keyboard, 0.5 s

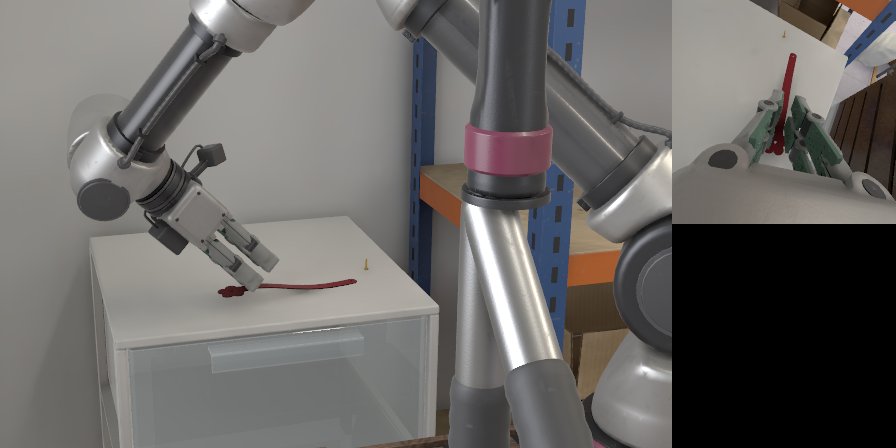R -102 453 1275, 60 71 37, 51 1 -86, 14. Camera 503, 0 30 95, 100 0 0

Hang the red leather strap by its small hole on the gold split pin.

> a8 r6 w28 q9 x2
